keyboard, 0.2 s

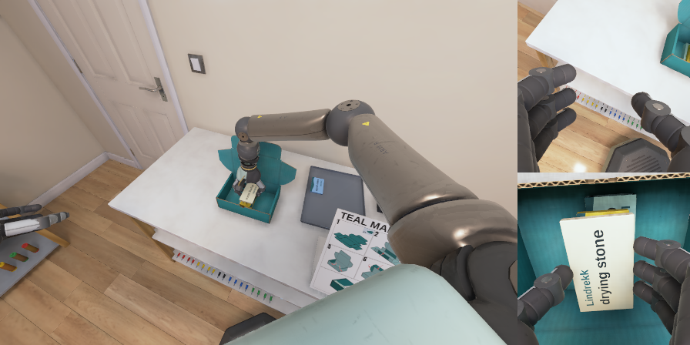R -38 645 492, -2 100 0, -95 -2 32, 54, tips 0 -38 145, 23 34 146, 0 34 146, -23 35 146. L -478 384 217, 13 68 72, 99 -16 -3, 50, tips 0 35 145, 23 -33 147, 0 -33 147, -23 -33 147. Base. Head -20 47. Camera 1529, 0 73 68, 100 0 0

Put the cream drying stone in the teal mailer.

R> d1 f21 x15 L> x1
